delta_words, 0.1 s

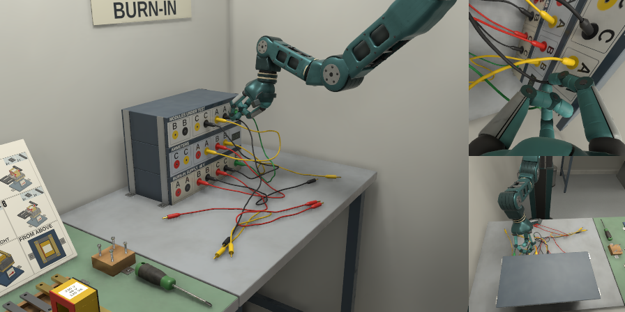R 5 382 1423, -60 75 26, -56 -63 53, 19, tips 0 30 106, 10 6 150, -10 6 150. Base. Camera 1441, 0 34 94, 100 1 0

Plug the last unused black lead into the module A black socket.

R left 4 up 1 away 3 open 1t500500500i479488484m521488484 B500500500
